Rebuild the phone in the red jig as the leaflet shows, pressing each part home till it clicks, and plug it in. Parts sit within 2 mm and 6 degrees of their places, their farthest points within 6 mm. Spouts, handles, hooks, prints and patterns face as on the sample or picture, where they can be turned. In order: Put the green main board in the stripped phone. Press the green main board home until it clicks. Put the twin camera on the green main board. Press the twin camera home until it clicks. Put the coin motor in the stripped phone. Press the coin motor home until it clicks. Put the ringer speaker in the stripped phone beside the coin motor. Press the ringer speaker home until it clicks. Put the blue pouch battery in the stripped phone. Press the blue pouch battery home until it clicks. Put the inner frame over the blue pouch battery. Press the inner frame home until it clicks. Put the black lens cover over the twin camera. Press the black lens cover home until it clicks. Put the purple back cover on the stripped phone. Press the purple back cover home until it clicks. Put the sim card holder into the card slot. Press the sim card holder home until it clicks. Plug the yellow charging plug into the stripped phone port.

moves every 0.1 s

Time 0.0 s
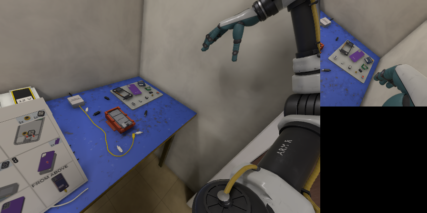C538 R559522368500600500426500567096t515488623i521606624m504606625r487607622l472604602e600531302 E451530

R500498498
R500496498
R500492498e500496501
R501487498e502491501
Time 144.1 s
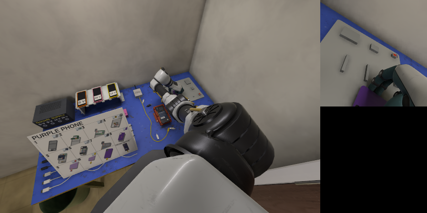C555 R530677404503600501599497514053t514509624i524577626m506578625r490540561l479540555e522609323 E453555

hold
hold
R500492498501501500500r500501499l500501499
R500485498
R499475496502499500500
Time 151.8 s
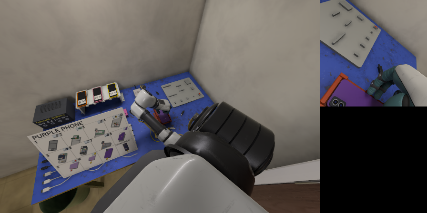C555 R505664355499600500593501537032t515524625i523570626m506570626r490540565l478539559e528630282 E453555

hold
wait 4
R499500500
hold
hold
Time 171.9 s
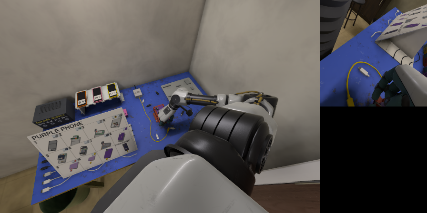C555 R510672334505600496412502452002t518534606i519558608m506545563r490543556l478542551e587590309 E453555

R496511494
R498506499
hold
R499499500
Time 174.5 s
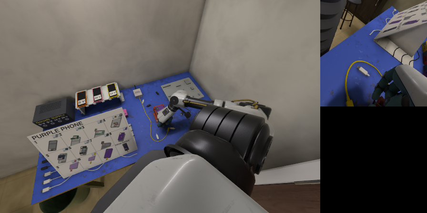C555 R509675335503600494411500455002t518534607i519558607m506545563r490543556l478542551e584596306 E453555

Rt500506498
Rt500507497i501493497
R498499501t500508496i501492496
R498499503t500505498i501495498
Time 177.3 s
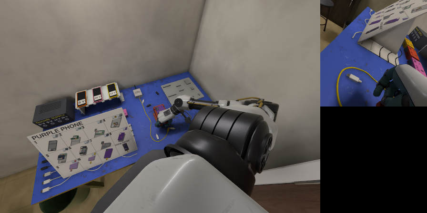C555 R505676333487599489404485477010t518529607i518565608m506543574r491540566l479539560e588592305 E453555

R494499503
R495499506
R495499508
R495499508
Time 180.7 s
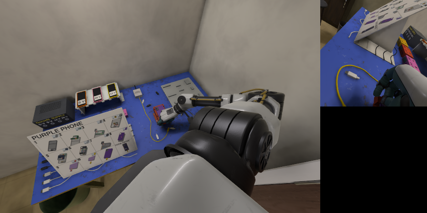C555 R508675335485598489404483480007t507532605i518565608m506543574r491540566l479539560e589585309 E453555

R499499499501502499500t509500500i500498499
R501499498503505499500t508506498i500494498m500500498r500500498l500501498
R503499496506508498500t505502499i500497499m500500499r499500500l500500499
R504499495507509497500t503506498i501494498m500500497r499500498l500501498
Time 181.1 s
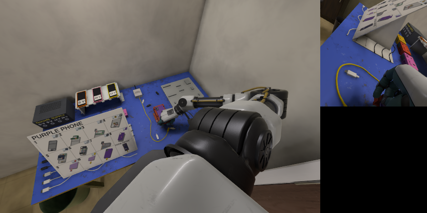C555 R509675335486599493402485485003t517534605i518561607m507543573r490540565l479539558e591581309 E453555

R503499494508510497500t501498501i500502501m500500501r500500501l500500501
R502499495508510497500
R501499494508510497500
R502499495508510497500
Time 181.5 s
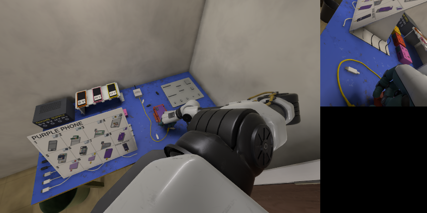C555 R511675333490599505401490497006t518532606i518562607m507543574r490540566l478539559e595582302 E453555

R502499495508511497500t500499501
R503499495508511496500
R503499495508511495500
R504502495510512494500
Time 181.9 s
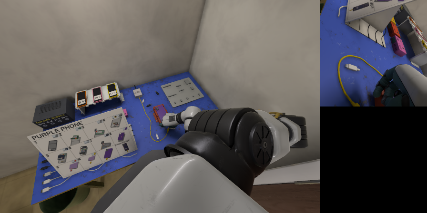C555 R513675332497599517401495511007t518531606i518563608m507543574r490540566l478539559e597590286 E453555

R504506495511514493500
R502509496509512494500
R500510498505507496500
R499507500
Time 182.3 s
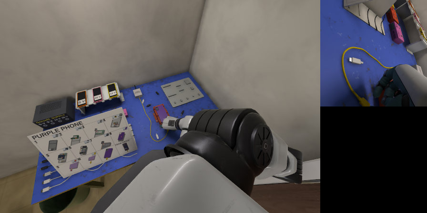C555 R514677331507596527403499525007t518531607i518563608m507543574r490540566l478539559e592602267 E453555

hold
R499500500
hold
R499499499
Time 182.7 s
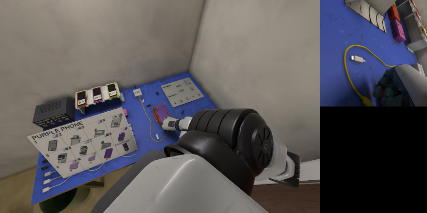C555 R515679331508596528404500526007t518531607i518563608m507543574r490540566l478539559e591603266 E453555

R498500500
R497503502
R497507503
R498508502
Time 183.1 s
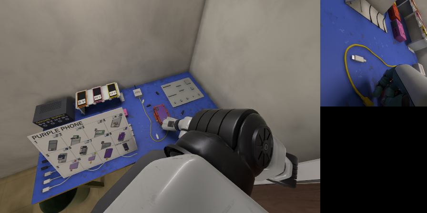C555 R514680331508596528404500526007t518531607i518563608m507543574r490540566l478539559e590604266 E453555

R499507501
R499504500
R499502500
hold
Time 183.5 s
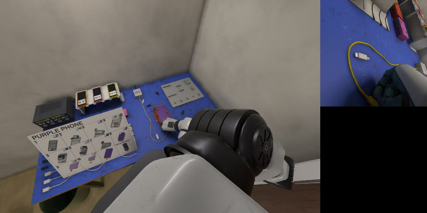C555 R514683332508596528404500526007t518531607i518563608m507543574r490540566l478539559e588606265 E453555

R498500500
hold
hold
Rt500504500i500497500
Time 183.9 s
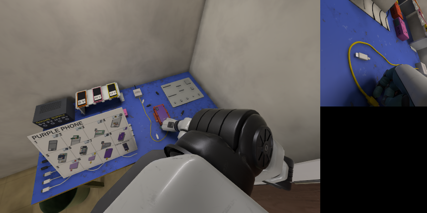C555 R514683332508596528404500526007t518531607i518563608m507543574r490540566l478539559e588606264 E453555

Rt500505500i500495500
hold
Ri501495500
Rt500498499i500499499
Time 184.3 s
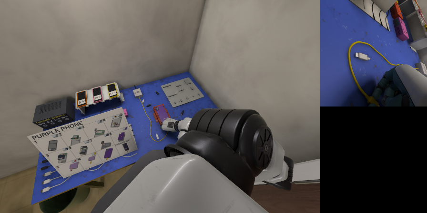C555 R514683332508596528404500526001t518535607i518559608m507543574r490540566l478539559e588606264 E453555

Rt500500498i500498498m500500499r500500499l501500499
R499499500t500502498i500497498m500500497r500500497l501500497
hold
Ri500498500m500500497r500500497
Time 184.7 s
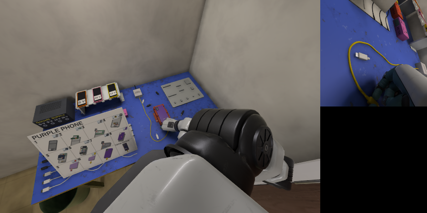C555 R514683332508596528404500526001t518535606i518558607m507543571r490540563l479539557e588606264 E453555

Rt500502500m500500497r500500497l500500498
Rm500500497l500500498
Rr500501498l500501498
R499499499
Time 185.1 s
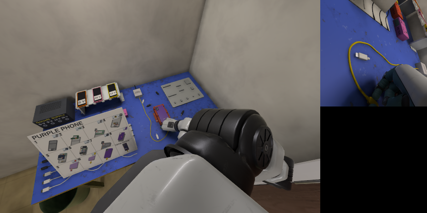C555 R514683332508596528404500526001t518535606i518558608m507543568r491540560l479540555e588606264 E453555

R500499498498500500500
R501498496495501501500
R501499495490501503500
R502499494486500504500
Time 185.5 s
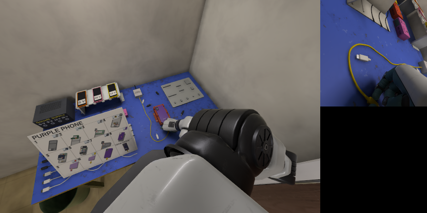C555 R515683330505598519404500527001t518535606i518558608m507543568r491541560l479540554e590604268 E453555

R502500495483500505500
R502500495481500505500
R501500496482500505500
R501500496486500504500
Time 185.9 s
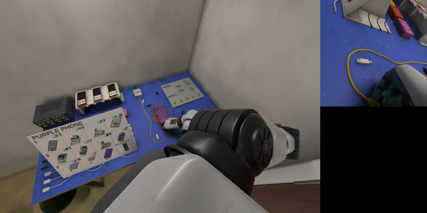C555 R516684327499600495404500527001t518535606i518558608m507543568r491541560l479540554e595595282 E453555

R500499497492500502500
hold
hold
hold
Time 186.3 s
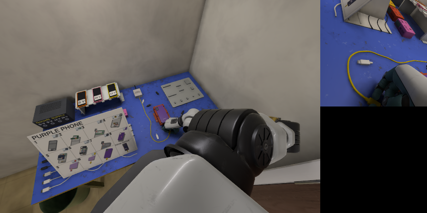C555 R516684326497599490404500527001t518535606i518558608m507543568r491541560l479540554e595593286 E453555

hold
hold
hold
R498499501
hold
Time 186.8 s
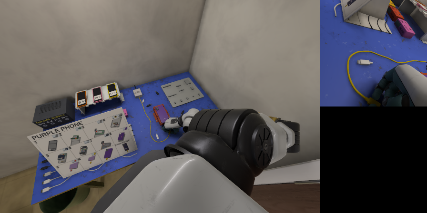C555 R516684326497599490404500527001t518535606i518558608m507543568r491541560l479540554e595593287 E453555

hold
hold
R498496500500494500500t501503499i501497499
R498492500500487500500i501496498m500501499r499501499
R497487502500481500500t501504498m500501498r499501498l500501499
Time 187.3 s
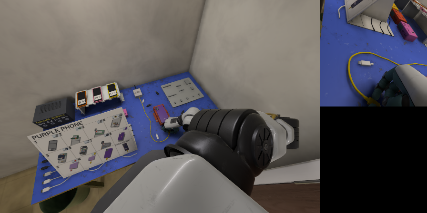C555 R516683327498600490402500519000t518535606i519557608m507544568r490541560l479540554e595591291 E453555

R497485503500477500500m500500497l500501498
R496485505500475501500m500500497r500501498
R495487507500475501500r500501498
R493489512500476500500i501495498l500500499
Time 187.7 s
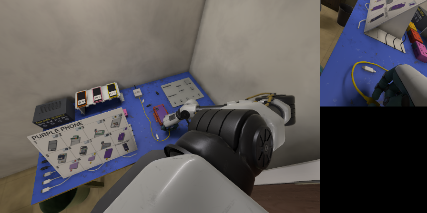C555 R515678328500600491401499486001t518535606i519557608m507544564r490542558l478541552e593582305 E453555

R492491515500477500500m500501499
R492494516499482501500
R493497513499487501500
R495499507500493500500
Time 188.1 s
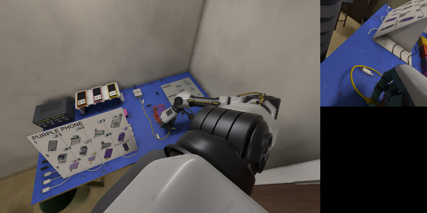C555 R513675334502600490407498463001t518535606i519557608m507545564r490542557l478541552e587589308 E453555

hold
hold
hold
hold
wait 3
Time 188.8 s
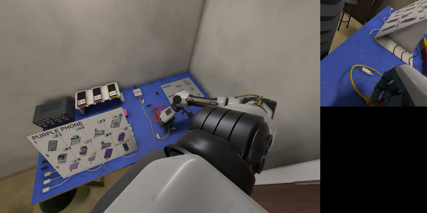C555 R512676335502600491409498459001t518535606i519557608m507545564r490542557l478541552e586591308 E453555

R499498500504501502500
R499498501508502504500
R499498502508502504500
R497498503
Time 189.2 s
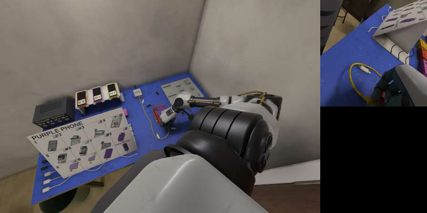C555 R512675336498600498408498461001t518535606i519557608m507545564r490542557l478541552e589587308 E453555

R496498505502501501500
R496499506
R497499506
R497499505i500495497
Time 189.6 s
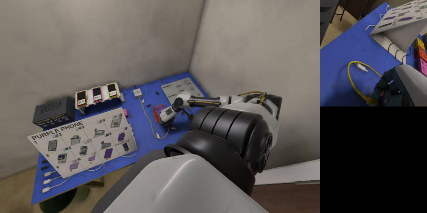C555 R511675338497600500408497462001t519535606i519557608m507545564r490542557l478541552e588587309 E453555

Rt500506498
Rt500507497i501494496r500501499l500500499
Rt500508497i502493496m500500499
Rt500508496i502492495
